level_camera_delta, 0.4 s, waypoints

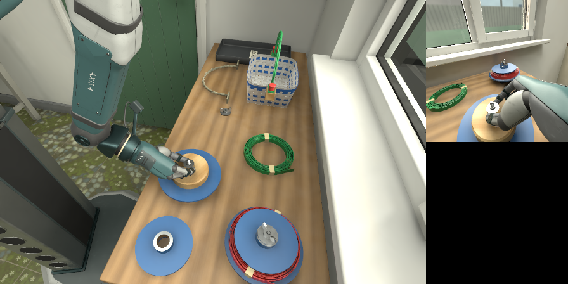R -62 477 346, 60 68 43, 57 1 -82, 10, tips 15 29 124, 15 64 125, 7 44 63. Camera 552, 1 75 67, 100 -1 0

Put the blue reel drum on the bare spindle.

R500500500500500500501t500498500i500502500m500499500
